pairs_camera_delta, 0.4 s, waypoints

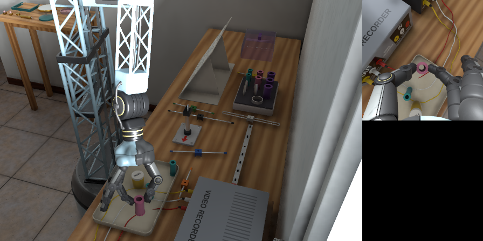R -126 226 1039, 7 99 15, -98 10 -20, 24, tips 0 -26 175, 30 100 174, 0 21 178, -30 100 174. Camera 937, 0 -79 -61

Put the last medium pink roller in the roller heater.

position x=+52 y=-62 z=+46 rotation rx=+0.4 ry=-7.0 rz=-5.3 grip=-15 thumb thumb_x=+0 thumb_y=+7 thumb_z=-2 index index_x=+0 index_y=-1 index_z=+1 middle middle_x=+0 middle_y=-11 middle_z=-4 ring ring_x=+0 ring_y=-1 ring_z=+1
